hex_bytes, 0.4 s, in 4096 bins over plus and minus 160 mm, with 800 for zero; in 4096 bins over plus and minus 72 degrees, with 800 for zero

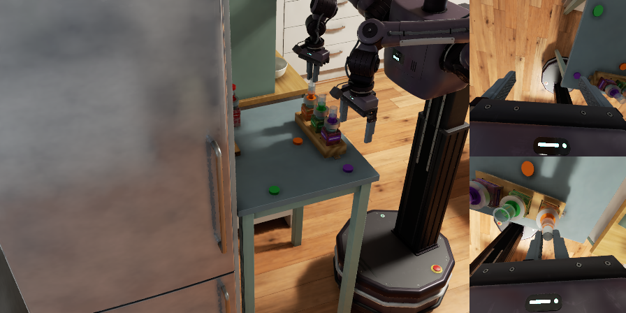R 264 975 1767, 1 100 0, -68 0 73, 17. L 321 864 1262, 0 100 0, -42 0 91, 110. Base. Camera 2058, -2 60 80, 100 3 0

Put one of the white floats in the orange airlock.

8067FE8C6800800800E0F800800800800800800000800800800
